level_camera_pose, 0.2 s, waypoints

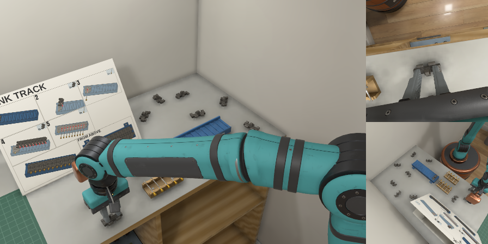R -204 799 562, 0 100 0, -76 0 -64, 24. Camera 824, 0 64 77, 100 0 0
R449700390500600500424500436024

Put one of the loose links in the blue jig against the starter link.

R449699390500600500424500435000
